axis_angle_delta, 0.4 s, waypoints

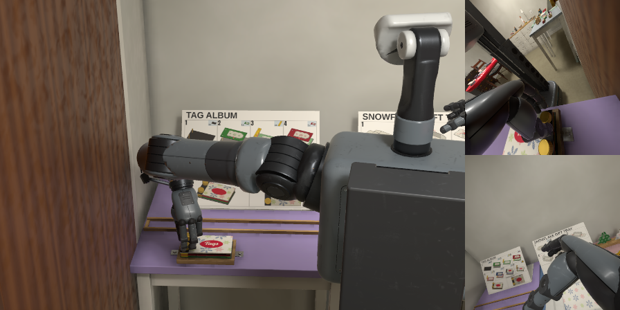R 490 -93 1213, 12 86 -50, 99 -15 -1, 96, tips 17 -13 122, 29 106 123, 6 107 125, -18 107 121. L 388 536 855, 1 2 -100, 81 59 2, 29, tips 17 -24 124, 26 -70 124, 6 -70 124, -13 -40 67. Base. Camera -1015 39 1787, 88 23 -42, 25 -97 -1

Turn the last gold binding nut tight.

right position: 0.0 0.0 0.0
left position: 0.1 0.0 -0.1; rotation: 0.02 0.02 -1.00 12.8; gripper: 0.4; thumb: 0.1 -1.3 -0.2; index: 0.0 0.7 -0.1; middle: 0.0 0.6 -0.1; ring: 0.0 0.0 -0.2
base: 0.0 0.0 0.0
